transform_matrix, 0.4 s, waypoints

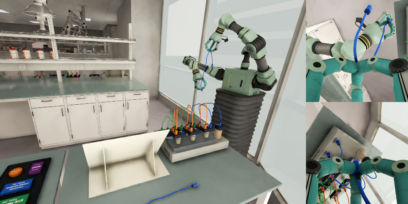R 408 -109 345, -5 54 -84, -7 84 54, 8, tips 0 -12 132, 10 6 132, -12 5 131. L 368 -128 665, 3 -42 -91, -8 90 -42, 0, tips 0 7 133, 6 -4 133, -7 -4 133. Base. Camera 1416 789 658, -47 -82 -33, -87 49 4
right matrix: -0.997 -0.069 -0.045 0.408 -0.083 0.837 0.542 -0.109 0.000 0.543 -0.839 0.345; gripper: 0.008; thumb: 0.000 -0.012 0.132; index: 0.010 0.006 0.132; middle: -0.012 0.005 0.131
left matrix: -0.997 -0.076 0.033 0.368 -0.083 0.904 -0.420 -0.128 0.002 -0.422 -0.907 0.665; gripper: 0.000; thumb: 0.000 0.007 0.133; index: 0.006 -0.004 0.133; middle: -0.007 -0.004 0.133
base: 0.000 0.000 0.000

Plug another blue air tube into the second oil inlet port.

right matrix: -0.997 -0.069 -0.045 0.408 -0.082 0.837 0.542 -0.109 0.000 0.544 -0.839 0.345; gripper: 0.000; thumb: 0.000 0.002 0.121; index: -0.010 -0.007 0.113; middle: 0.011 -0.001 0.115
left matrix: -0.997 -0.076 0.033 0.369 -0.083 0.904 -0.420 -0.128 0.003 -0.421 -0.907 0.665; gripper: 0.014; thumb: 0.000 -0.009 0.119; index: -0.016 0.009 0.110; middle: 0.015 0.009 0.110
base: 0.010 -0.109 0.259
